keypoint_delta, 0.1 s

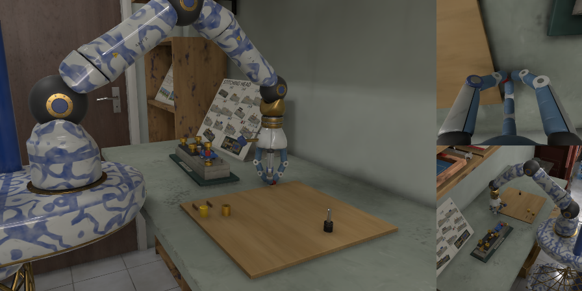R 144 330 945, -1 100 0, 18 0 98, 11, tips 0 -13 146, 11 6 147, -12 7 147. Base. Camera 351, 0 24 97, 100 1 0

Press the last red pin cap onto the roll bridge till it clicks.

R499502501499500500499500500t500500500i500500500m501500500 B500500500
